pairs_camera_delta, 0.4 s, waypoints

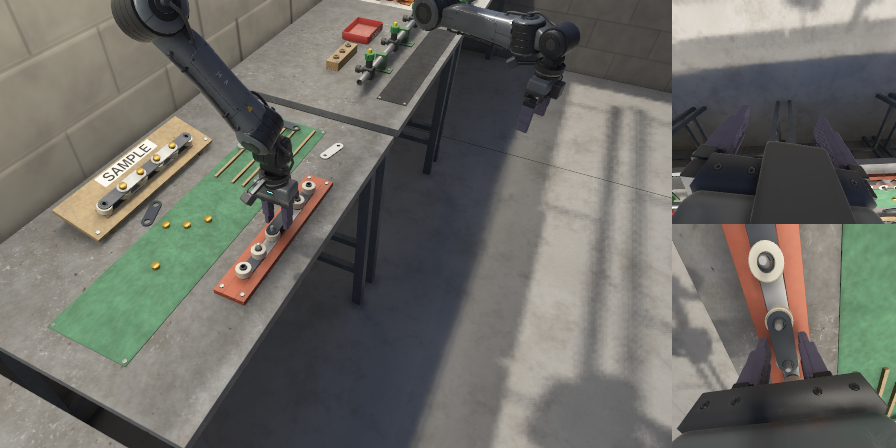R -140 -11 1174, -2 71 71, -91 -31 29, 39. L 509 -275 1254, -2 71 71, -65 53 -54, 94. Base. Camera 1726, 2 -71 -71

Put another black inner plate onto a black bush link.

R: position x=+0 y=-14 z=-10 rotation rx=-0.1 ry=+0.0 rz=+0.0 | L: position x=+0 y=+0 z=+0 | base forward=+0 left=+0 turn_left=+0.0
